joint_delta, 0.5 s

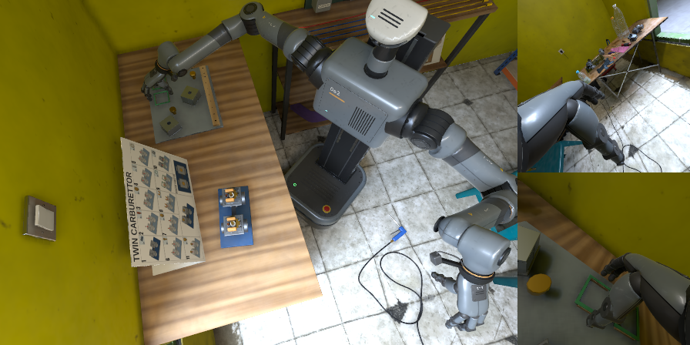R joints -33 81 18 84 71 -40 25, 407 -746 42, 2 -1 -100, 82 -57 2, 78, tips 17 -1 124, 28 93 125, 6 94 125, -13 40 66. L joints -14 71 34 130 51 -103 64, 423 509 239, 1 0 -100, -64 -77 0, 96, tips 17 13 122, 29 -106 123, 6 -107 125, -18 -107 121. Torso joints 606. Base. Camera 710 148 1064, -27 -28 -92, -65 76 -3

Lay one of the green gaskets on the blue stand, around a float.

R525490466488499517482499t500501500i500500500m500500500r500500499
